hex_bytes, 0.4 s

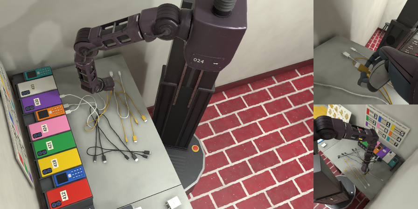R -81 1386 960, -19 91 38, 91 1 42, 6, tips 15 26 90, 15 51 91, 5 38 53, -8 36 47, -18 35 43. Base. Camera 1450, 11 84 53, 99 -12 0

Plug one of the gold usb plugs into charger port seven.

7E77CB7FB8237FB7B2FFF80080080080080080080080080E800800800800800800800800800
